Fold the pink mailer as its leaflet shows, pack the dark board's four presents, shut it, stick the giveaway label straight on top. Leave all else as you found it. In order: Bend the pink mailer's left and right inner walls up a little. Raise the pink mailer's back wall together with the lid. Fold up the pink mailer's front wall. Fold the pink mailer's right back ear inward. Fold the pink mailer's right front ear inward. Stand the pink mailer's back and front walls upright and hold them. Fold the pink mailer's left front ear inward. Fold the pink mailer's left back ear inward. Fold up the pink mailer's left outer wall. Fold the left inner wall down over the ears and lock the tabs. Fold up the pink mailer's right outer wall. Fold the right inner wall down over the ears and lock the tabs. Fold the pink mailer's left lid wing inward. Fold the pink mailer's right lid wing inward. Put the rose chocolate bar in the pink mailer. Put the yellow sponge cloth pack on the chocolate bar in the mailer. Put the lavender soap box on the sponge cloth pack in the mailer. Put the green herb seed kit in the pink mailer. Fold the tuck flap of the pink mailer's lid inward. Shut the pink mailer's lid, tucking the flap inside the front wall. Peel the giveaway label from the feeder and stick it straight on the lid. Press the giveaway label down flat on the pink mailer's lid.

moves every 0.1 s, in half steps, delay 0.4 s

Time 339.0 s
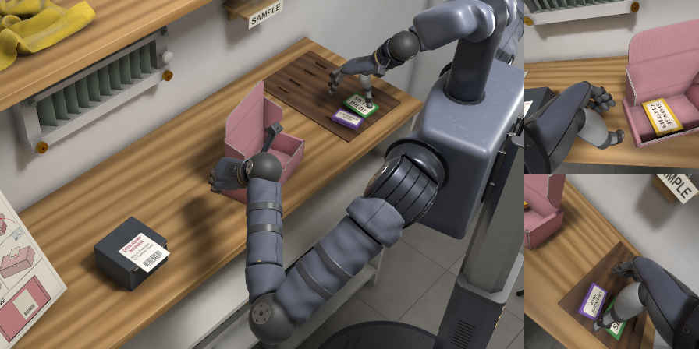C545 R576832656495600497413498550096t515491624i521601626m504603625r487603622l473600604e671752665 L504823569522588542592496460047t515484624i521422625m504422625r487422622l473420609e521806462

R500518500
hold
hold
Ri500503499
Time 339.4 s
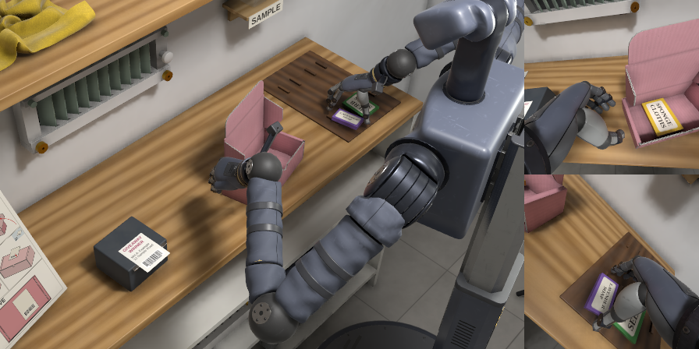C545 R577845657495600496413498549096t515491624i521601626m504603625r487603622l472600604e669760665 L504823569522588542592496460047t515484624i521422625m504422625r487422622l473420609e521806462

Rt500505500i500500499m500496500r500497500l500496502
Rt500513501i500491500m500488500r500489500l500489505
Rt500513500m500488500r500489500l500489504
Rt500511500i500492499m500488500r500489500l500489502
Rt500511500i500492499m500488500r500489500l500488500
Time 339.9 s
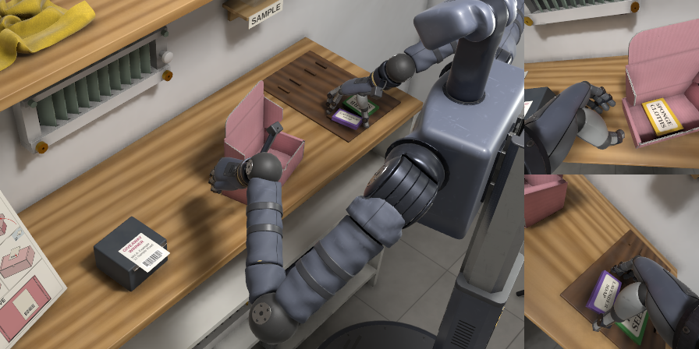C545 R577846657495600496413497549096t515491624i521601626m504603625r487603622l473600604e669760665 L504823569522588542592496460047t515484624i521422625m504422625r487422622l473420609e521806462

Rt500499500i500490500m500501500r500489500
Rt500504500i500501500m500500499r500498500l499504500
Rt500511500i500501500m500500499l500508500
Rt500517500i500499500m500497500
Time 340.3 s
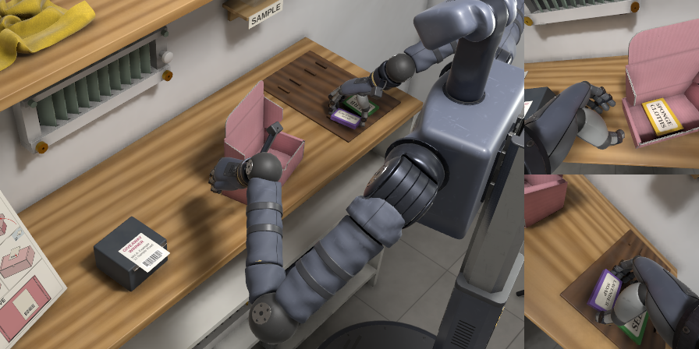C545 R577846657495600496413498549072t515504624i521592626m504590625r487590622l473585610e669760665 L504823569522588542592496460047t515484624i521422625m504422625r487422622l473420609e521806462

Ri500495500
R500492500i500493501m500494500
R496454497500498500500
R493416493500492500500
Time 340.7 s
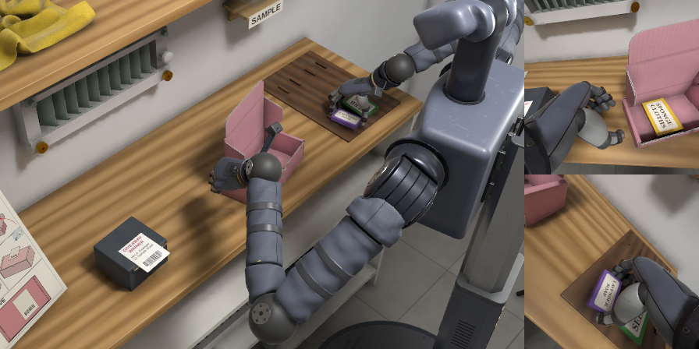C545 R576846657495600496413498549072t516504624i521591625m504591625r487587622l472587609e669760665 L504823569522588542592496460047t515484624i521422625m504422625r487422622l473420609e521806462

R491410482502482500500
R491426472502472500500
R498452467504462501500
R504474466504454501500
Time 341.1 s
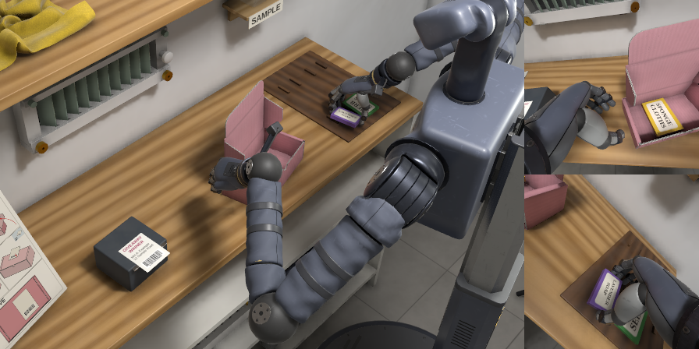C545 R576840657495600496412497548070t516505624i521591626m504591625r487587622l473587609e670754665 L504823569522588542592496460047t515484624i521422625m504422625r487422622l473420609e521806462

R511490463504450501500
R511494461504448501500
R510496459504448501500
R503494460504448501500
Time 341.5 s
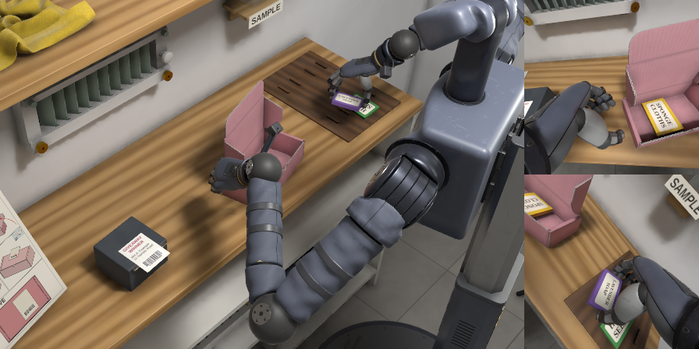C545 R575827652495600497405496531070t516505624i521591626m504591625r487587622l473587609e672747664 L504823569522588542592496460047t515484624i521422625m504422625r487422622l473420609e521806462

R493496462506448501500
R479498461506448501500
R462498462504448501500
R450496464504448501500e473684501
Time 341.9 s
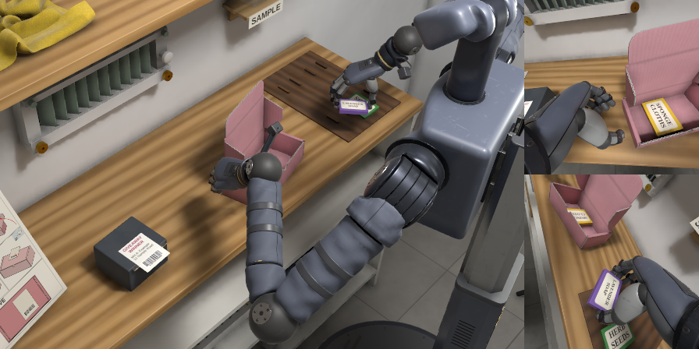C545 R577825642496600499401496489070t516505624i521591626m504591625r487587622l473587609e671740664 L504823569522588542592496460047t515484624i521422625m504422625r487422622l473420609e521806462

R441494465504448501500e438682495
R436496464506448501500
R436498462506448499500
R436498460506450499500
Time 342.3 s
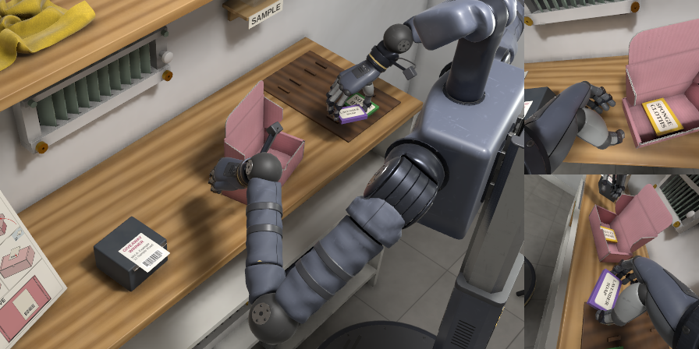C545 R573825635496600501410496457070t516505624i521591626m504591625r487587622l473587609e670755666 L504823569522588542592496460047t515484624i521422625m504422625r487422622l473420609e521806462

R434498451504456501500
R431498442504468501500
R430500430502484500500
R427502423
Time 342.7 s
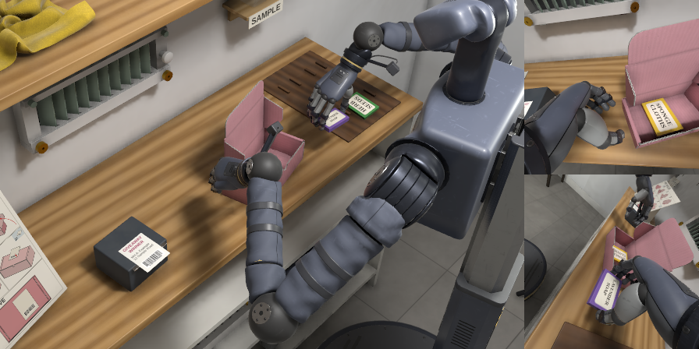C545 R560824628495600502433498426070t516505624i521591626m504591625r487587622l473587609e652787664 L504823569522588542592496460047t515484624i521422625m504422625r487422622l473420609e521806462

R421504424
R413504431
R405504442
R407502452
